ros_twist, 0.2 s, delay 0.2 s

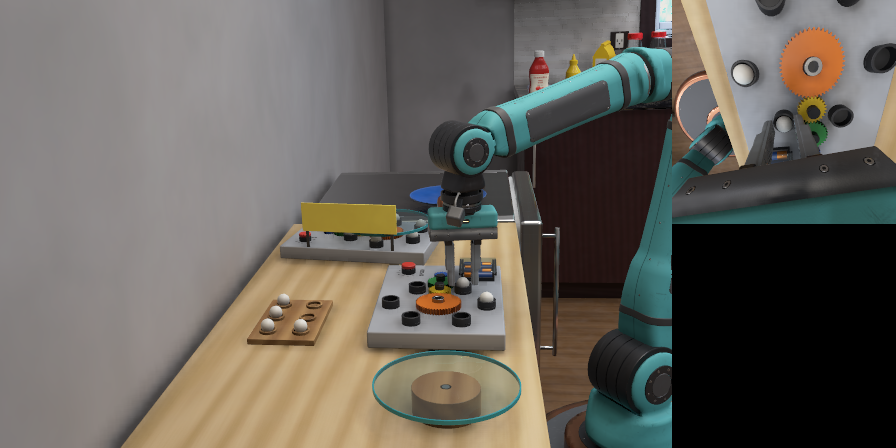R 355 265 916, 0 0 -100, 96 27 0, 28. Camera 142 1534 1392, 31 -91 -28, -95 -31 -6

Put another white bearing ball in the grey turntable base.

twist: {linear: {x: 0.017, y: 0.015, z: 0.046}, angular: {x: 0.00, y: 0.00, z: 0.00}}
gripper: {position: 0.028}
